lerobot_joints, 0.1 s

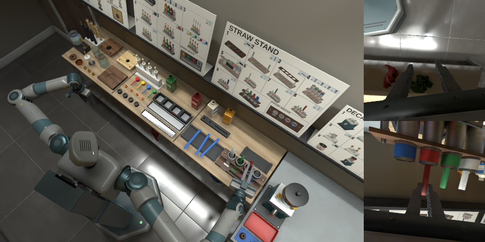R joints 70 119 -90 108 47 15 44, 463 -726 193, 99 0 -16, 0 100 0, 13. L joints 102 80 -93 128 -83 96 -131, 423 425 85, 0 0 -100, 0 100 0, 55. Torso joints 550. Base. Camera -37 -578 1488, 40 22 -89, 46 -89 -2
{"right_j1.pos": 70.1, "right_j2.pos": 118.9, "right_j3.pos": -90.1, "right_j4.pos": 108.3, "right_j5.pos": 47.1, "right_j6.pos": 15.1, "right_j7.pos": 43.7, "right_grip.pos": 10, "left_j1.pos": 102.3, "left_j2.pos": 79.9, "left_j3.pos": -93.1, "left_j4.pos": 128.2, "left_j5.pos": -82.8, "left_j6.pos": 95.7, "left_j7.pos": -131.5, "left_grip.pos": 43, "t1.pos": 550.0, "forward.pos": 0.0, "left.pos": 0.0, "turn_left.pos": 0.0}

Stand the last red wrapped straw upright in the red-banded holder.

{"right_j1.pos": 72.5, "right_j2.pos": 118.4, "right_j3.pos": -93.2, "right_j4.pos": 108.1, "right_j5.pos": 47.5, "right_j6.pos": 14.9, "right_j7.pos": 41.7, "right_grip.pos": 0, "left_j1.pos": 102.3, "left_j2.pos": 79.9, "left_j3.pos": -93.1, "left_j4.pos": 128.3, "left_j5.pos": -82.9, "left_j6.pos": 95.7, "left_j7.pos": -131.5, "left_grip.pos": 43, "t1.pos": 550.0, "forward.pos": 0.1, "left.pos": 0.1, "turn_left.pos": 0.0}
